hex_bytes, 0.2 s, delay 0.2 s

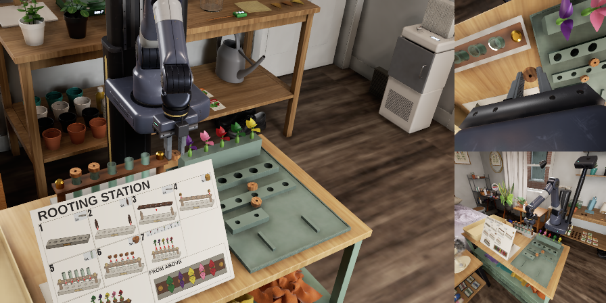R -70 861 1202, 0 100 1, 85 -1 53, 28. Base. Camera 1019, 5 58 82, 100 -8 0

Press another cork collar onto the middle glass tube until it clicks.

8F65DA7BE7F980F7FFFB4800800800
